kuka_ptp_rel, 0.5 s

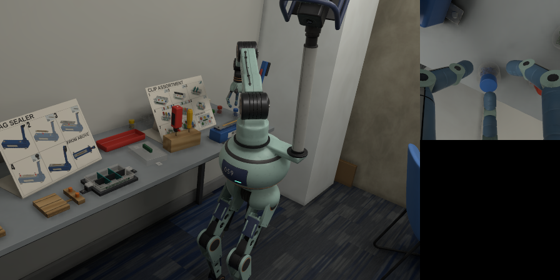R joints 136 64 62 6 59 -53, -497 -450 90, 1 1 -100, 6 -100 -1, 47, tips 0 -32 146, 27 16 147, -27 16 147. Torso joints 283. Base. Camera 1342 917 920, -69 -58 -43, -67 74 8

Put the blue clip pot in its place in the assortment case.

PTP_REL {A1 0.66, A2 8.13, A3 -13.86, A4 -0.18, A5 6.03, A6 2.43}
